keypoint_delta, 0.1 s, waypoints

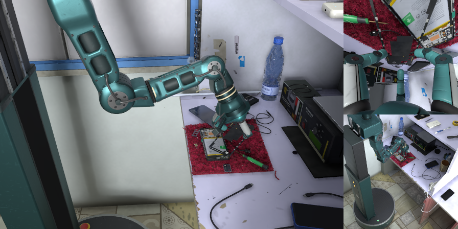R 201 563 809, 30 86 41, -43 -26 87, 64, tips 0 -42 149, 38 22 151, -30 17 149. Camera 628, -1 54 84, 100 2 0

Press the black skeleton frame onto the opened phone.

R485501500476500537455509489t500507499i492495499m500500501
